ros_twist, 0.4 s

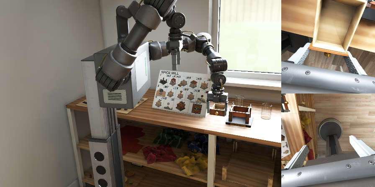R 316 -18 468, 0 0 -100, 0 -100 0, 110. L 513 233 121, -1 0 -100, 98 -21 -1, 89. Base. Camera 502 -1245 755, -28 90 -33, 96 27 -6

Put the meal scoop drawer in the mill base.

right_twist: {linear: {x: 0.000, y: 0.000, z: 0.000}, angular: {x: 0.00, y: 0.00, z: 0.00}}
right_gripper: {position: 0.110}
left_twist: {linear: {x: 0.171, y: -0.046, z: -0.109}, angular: {x: 0.00, y: 0.00, z: 0.00}}
left_gripper: {position: 0.079}
cmd_vel: {linear: {x: 0.000, y: 0.000}, angular: {z: 0.000}}
